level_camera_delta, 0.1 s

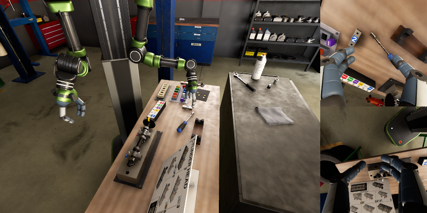R -395 488 557, 0 100 0, 37 0 93, 35, tips 0 -27 146, 12 25 147, -12 25 147. L 190 668 901, -1 100 0, 17 0 -99, 88, tips 0 53 145, 12 -52 146, -12 -51 146. Base. Camera 1599, -2 62 79, 100 2 0

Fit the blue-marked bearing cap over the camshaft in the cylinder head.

R500500500500500500501t500500500i500500500m500500500 L499533540501437500501t500499500i500500500m500500500 B500500500
